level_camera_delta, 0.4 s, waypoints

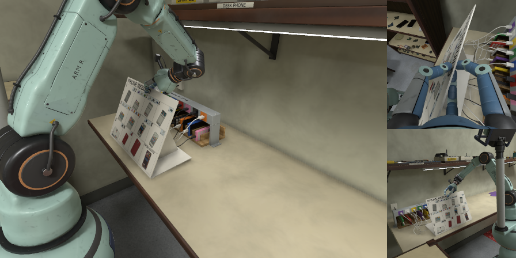R -180 278 862, -73 53 44, 68 48 55, 5, tips 0 -7 146, 13 7 144, -7 7 142. Base. Camera 536, 0 46 89, 100 -1 0

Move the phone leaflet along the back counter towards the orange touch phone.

R499502500500500500497t500510494i498495498m496493500 B500500500
